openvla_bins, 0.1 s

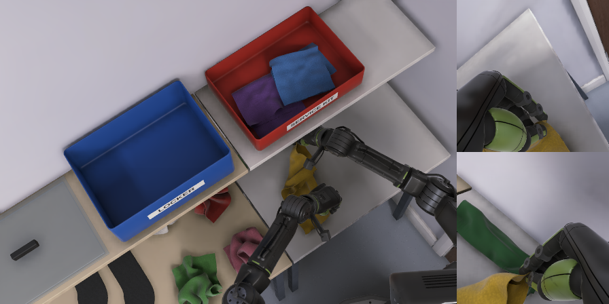R 212 -32 1977, -8 29 95, -69 -70 16, 0, tips 12 47 123, 23 51 126, 3 52 126, -13 47 122, -28 49 109. L 297 172 1916, 12 36 93, -80 59 -13, 0, tips 17 -38 125, 25 -52 126, 3 -50 126, -13 -47 121, -28 -49 109. Base. Camera 1932, -10 -37 -92

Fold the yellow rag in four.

125 128 124 130 127 129 0 128 128 128 128 128 128 128 128 128 128 128 128 128 128 128 124 130 121 129 128 125 0 128 128 128 128 128 128 128 128 128 128 128 128 128 128 128 128 128 128
